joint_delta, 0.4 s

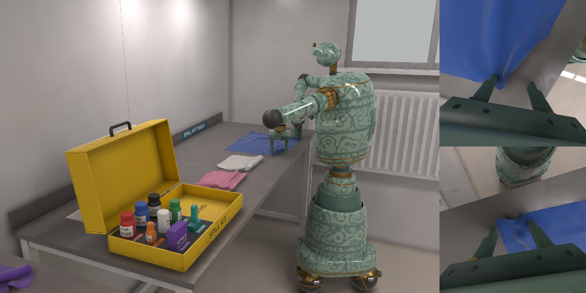R joints 104 40 -120 142 -135 84 82, 295 -154 21, 1 1 -100, 3 100 1, 65. L joints 83 57 -97 142 100 -103 34, 308 207 21, 0 1 -100, -99 -10 0, 65. Torso joints 288. Base. Camera -260 2138 667, 41 -86 -30, -90 -43 -1

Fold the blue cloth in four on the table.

R577502537470620506373503 L583488520495636474549503 B500500500
